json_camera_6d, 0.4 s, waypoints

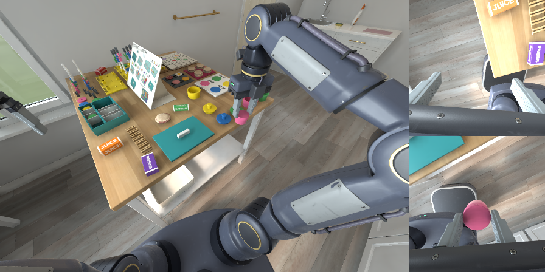R 127 -80 449, 0 66 75, 95 -24 21, 43. L -467 -3 328, 0 66 75, 95 -24 21, 110. Base. Head -19 49. Camera 543, 0 -66 -75
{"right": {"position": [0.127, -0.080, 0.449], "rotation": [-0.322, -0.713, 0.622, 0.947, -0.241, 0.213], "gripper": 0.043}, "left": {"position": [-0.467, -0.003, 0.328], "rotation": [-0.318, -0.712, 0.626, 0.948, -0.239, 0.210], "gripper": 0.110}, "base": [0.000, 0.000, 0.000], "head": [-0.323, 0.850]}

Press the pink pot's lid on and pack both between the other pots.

{"right": {"position": [0.127, -0.080, 0.449], "rotation": [-0.323, -0.715, 0.620, 0.946, -0.241, 0.215], "gripper": 0.037}, "left": {"position": [-0.467, -0.003, 0.329], "rotation": [-0.318, -0.712, 0.626, 0.948, -0.238, 0.211], "gripper": 0.110}, "base": [-0.024, 0.041, -0.012], "head": [-0.323, 0.850]}
